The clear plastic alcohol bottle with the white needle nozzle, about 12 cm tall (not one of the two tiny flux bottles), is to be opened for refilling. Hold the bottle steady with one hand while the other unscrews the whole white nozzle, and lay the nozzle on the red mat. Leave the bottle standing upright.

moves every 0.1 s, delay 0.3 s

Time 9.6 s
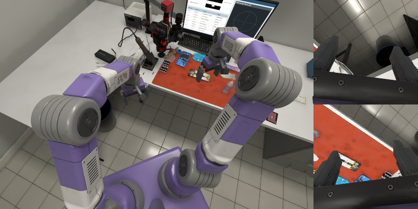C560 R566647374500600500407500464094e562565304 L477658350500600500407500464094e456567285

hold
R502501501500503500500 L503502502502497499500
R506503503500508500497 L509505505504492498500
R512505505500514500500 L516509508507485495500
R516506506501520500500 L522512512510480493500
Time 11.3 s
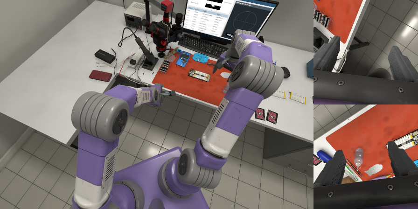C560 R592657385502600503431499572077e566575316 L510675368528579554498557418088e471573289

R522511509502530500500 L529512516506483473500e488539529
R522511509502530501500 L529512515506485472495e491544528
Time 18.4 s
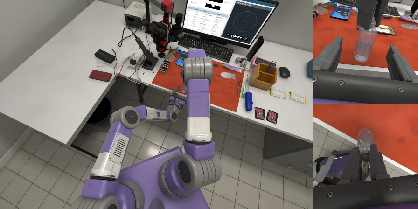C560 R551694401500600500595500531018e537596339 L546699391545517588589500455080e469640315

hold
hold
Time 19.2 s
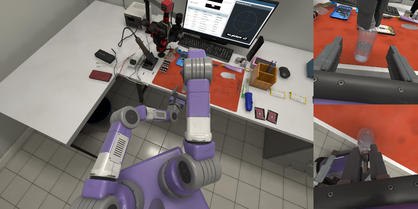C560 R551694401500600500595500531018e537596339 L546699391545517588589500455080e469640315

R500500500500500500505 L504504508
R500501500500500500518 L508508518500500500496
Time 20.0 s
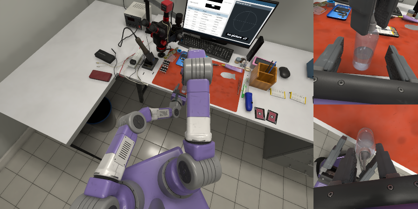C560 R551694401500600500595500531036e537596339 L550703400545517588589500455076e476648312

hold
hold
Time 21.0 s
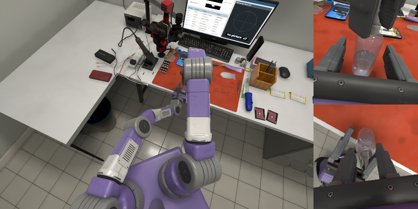C560 R551693402500600500595500531036e537595339 L552704404545517588589500455068e481653310

L500500500500500500496
L500500500500500500496
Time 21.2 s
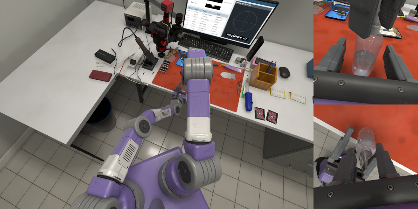C560 R551693402500600500595500531036e537596339 L552704404545517588589500455066e481653310

L500500500500500500496
L500500500500500500496
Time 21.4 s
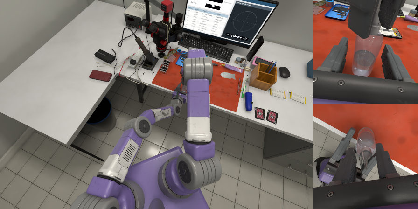C560 R551693402500600500595500531036e537596339 L552704404545517588589500455062e481653310

L500500500500500500496
L500500500500500500496
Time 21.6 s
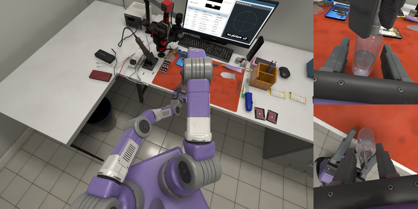C560 R551693402500600500595500531036e537596339 L552704404545517588589500455058e481653310

L500500500500500500496
L500500500500500500496
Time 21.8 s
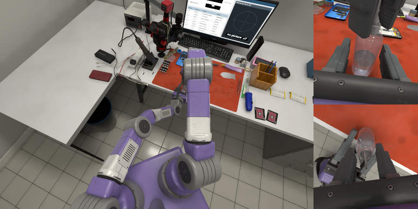C560 R551693402500600500595500531036e537596339 L552704404545517588589500455054e481653310

L500500500500500500496
L500500500500500500496
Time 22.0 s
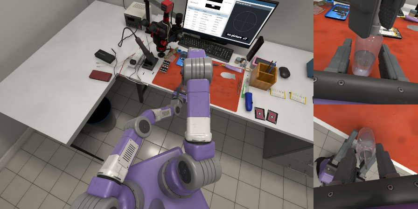C560 R551693402500600500595500531036e537596339 L552704404545517588589500455050e481653310

L500500500500500500496
L500500500500500500496
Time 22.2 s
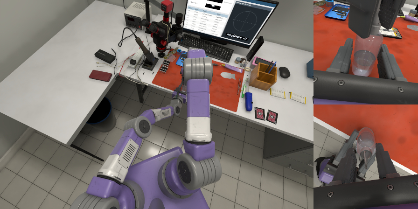C560 R551693402500600500595500531036e537596339 L552704404545517588589500455046e481653310

L500500500500500500496
hold
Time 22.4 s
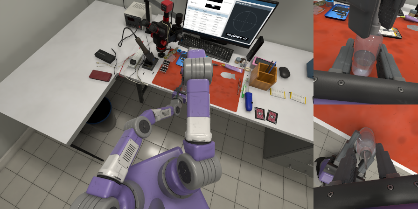C560 R551693402500600500595500531036e537596339 L552704404545517588589500455042e481653310

R500500500500500500464 L500500500500500500496
R499500500 L500500500500500500505
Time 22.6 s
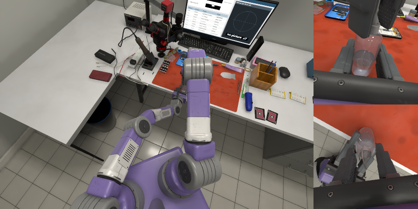C560 R551693402500600500595500531036e537596339 L552705404545517588589500455040e481653310

R499500501
hold
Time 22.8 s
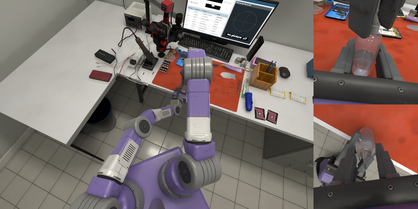C560 R551693402500600500595500531036e537596339 L552705404545517588589500455039e481653310

R500500500500496500500
R500500500500487500500
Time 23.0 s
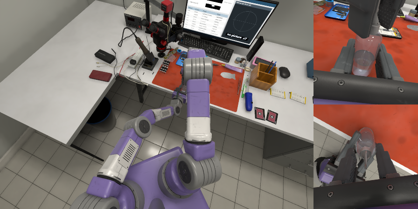C560 R551693402500600500595500531036e536595339 L552705404545517588589500455039e481653310

R500500500500476500500e509498499
R500500500500464500500
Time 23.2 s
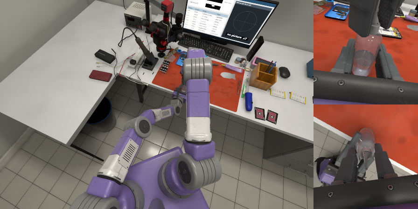C560 R551693402500600500595500531025e536596339 L552705404545517588589500455039e481653310

R500500500500455500500
R500500500500449500500
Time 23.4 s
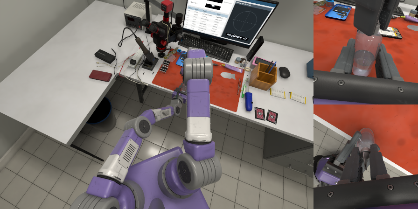C560 R551693402500600500592500539018e537596339 L552705404544517588589500455039e481653310

R500500500500446500500
R500500500500445500500
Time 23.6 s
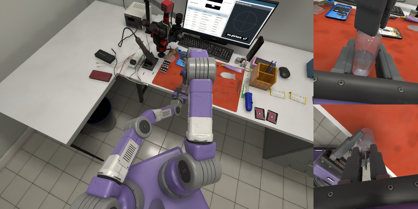C560 R551694402500600500579500561018e539595339 L552705404544517588589500455039e481653310

R500500500500445500500
R500500500500445500500
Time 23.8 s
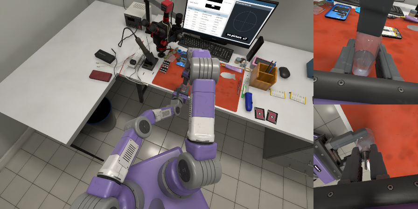C560 R551694402500600500551500586018e542595339 L552705404545517588589500455039e481653310

R501500500500445500500
R500500501500445500500
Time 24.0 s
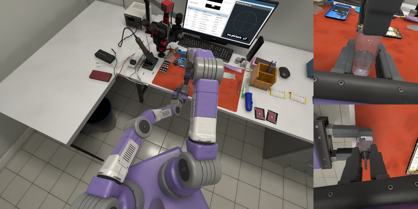C560 R550694402500600500512500599018e545595339 L552705404545517588589500455039e481653310

R500500501501445500500
R500500501501445501500
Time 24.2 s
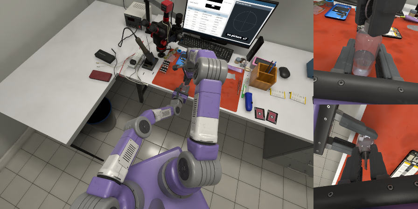C560 R551693402500600500471501596018e547595338 L552705404545517588589500455039e481653310

R500500500500445500500
R500500501500445500500e514505499
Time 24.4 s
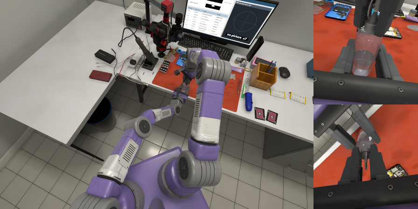C560 R551693402500600499434501576018e550596338 L552705404545517588589500455039e481653310

R500500501500445500500
R500500501500445501500
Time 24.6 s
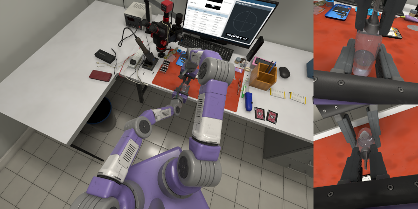C560 R551693402500600500410500543018e552596338 L552705404545517588589500455039e481653310

R499500500501445501500
R499500500501445500500
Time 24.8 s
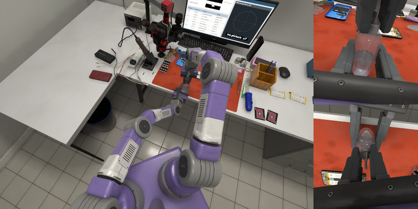C560 R551693402500600500400500502018e555597337 L552705404545517588589500455039e481653310

R499500500500445500500
R499500501500445500500
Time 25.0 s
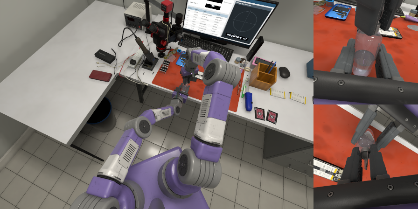C560 R551693402500600499408500462018e558598337 L552705404545517588589500455039e481653310

R499500500500444501500
R499500500500444501500
